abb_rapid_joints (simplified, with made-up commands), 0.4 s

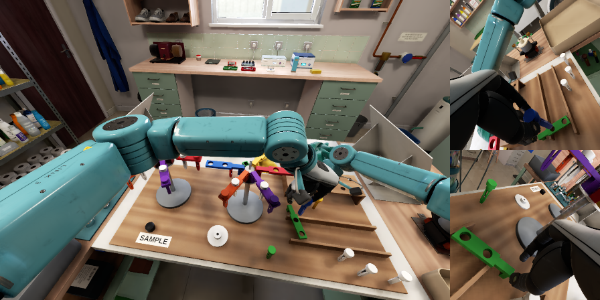R joints 78 36 -96 63 125 -64 -90, 505 -200 91, 0 0 -100, -20 98 0, 13, tips 15 28 124, 15 66 125, 7 44 74. L joints 88 2 -83 95 69 -63 25, 391 -160 270, 1 0 -100, -34 94 -1, 9, tips 15 -29 124, 16 -62 125, 6 -44 65. Torso joints 365. Base. Head 8 41. Camera 133 12 630, 75 10 -65, 14 -99 0
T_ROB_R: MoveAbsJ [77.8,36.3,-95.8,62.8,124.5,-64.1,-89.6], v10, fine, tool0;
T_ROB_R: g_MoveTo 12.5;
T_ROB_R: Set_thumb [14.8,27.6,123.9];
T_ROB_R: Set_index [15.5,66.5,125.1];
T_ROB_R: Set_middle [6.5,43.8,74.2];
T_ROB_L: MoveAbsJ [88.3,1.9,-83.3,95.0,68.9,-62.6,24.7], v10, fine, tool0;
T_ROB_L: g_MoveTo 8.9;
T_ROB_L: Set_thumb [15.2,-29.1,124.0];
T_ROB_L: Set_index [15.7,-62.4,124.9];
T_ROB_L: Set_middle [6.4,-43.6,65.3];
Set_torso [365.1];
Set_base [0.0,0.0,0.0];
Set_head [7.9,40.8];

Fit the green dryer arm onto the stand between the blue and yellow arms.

T_ROB_R: MoveAbsJ [75.3,33.4,-95.2,58.9,124.1,-64.4,-92.8], v60, fine, tool0;
T_ROB_R: g_MoveTo 12.7;
T_ROB_R: Set_thumb [15.0,27.9,123.9];
T_ROB_R: Set_index [14.7,65.8,124.8];
T_ROB_R: Set_middle [6.5,43.9,74.4];
T_ROB_L: MoveAbsJ [91.7,9.2,-73.3,86.7,91.6,-69.1,-9.1], v300, fine, tool0;
T_ROB_L: g_MoveTo 0.0;
T_ROB_L: Set_thumb [15.8,-33.8,122.4];
T_ROB_L: Set_index [16.3,-57.8,123.8];
T_ROB_L: Set_middle [6.3,-43.6,65.1];
Set_base [-0.1,-0.1,0.0];
